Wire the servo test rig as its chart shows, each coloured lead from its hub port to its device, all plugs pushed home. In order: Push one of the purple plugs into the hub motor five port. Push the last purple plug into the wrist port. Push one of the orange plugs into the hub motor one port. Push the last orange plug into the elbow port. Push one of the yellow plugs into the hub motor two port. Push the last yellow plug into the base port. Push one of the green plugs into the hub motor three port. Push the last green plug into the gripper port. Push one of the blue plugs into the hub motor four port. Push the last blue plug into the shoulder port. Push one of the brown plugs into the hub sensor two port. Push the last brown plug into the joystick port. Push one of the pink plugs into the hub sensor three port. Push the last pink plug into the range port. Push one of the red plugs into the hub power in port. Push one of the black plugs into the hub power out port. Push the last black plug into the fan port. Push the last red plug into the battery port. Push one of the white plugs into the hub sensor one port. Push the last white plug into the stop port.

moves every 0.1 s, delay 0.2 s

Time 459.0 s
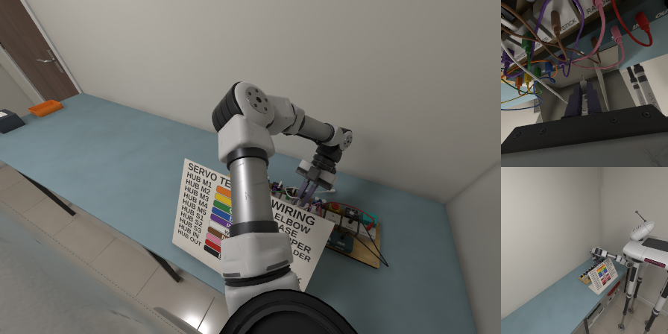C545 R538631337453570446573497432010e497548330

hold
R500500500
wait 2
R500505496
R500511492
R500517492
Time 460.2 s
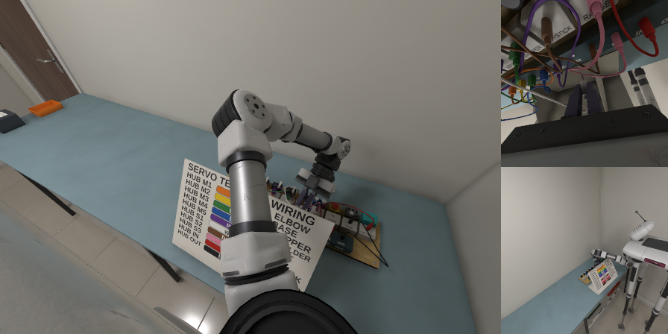C545 R538638334453569446573497432010e496552331

R500513500
R500510500
R500506502
R500504506
R499501510
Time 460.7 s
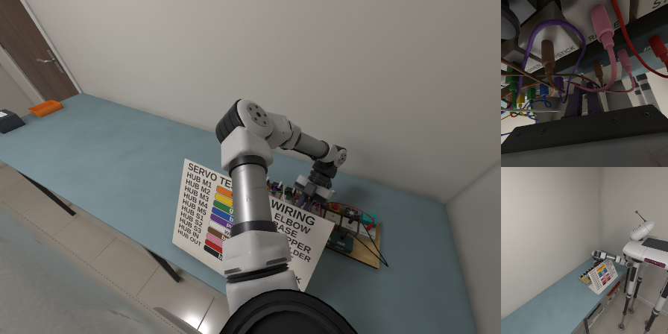C545 R538646334453569446573497432010e497557333

R499500513
R499500515
R499500516500501500500
R499500514
R500500512
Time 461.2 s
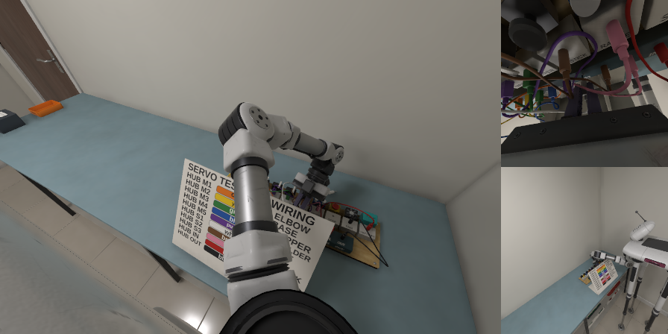C545 R538647339453569446573497432010e498559333

R500500508
hold
R501499498
R502498494
R503498491
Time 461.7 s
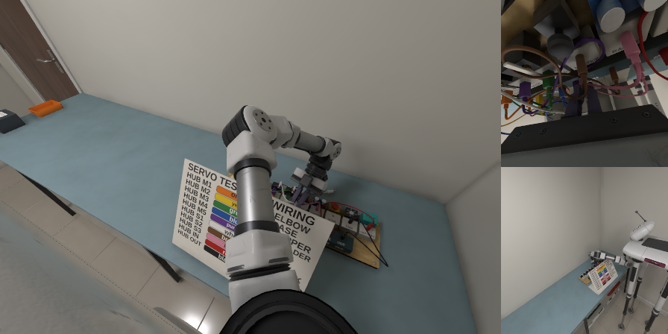C545 R538647344452569446573497432010e500560334

R503499489
R502500489
R502500490
R501500494
R501500497
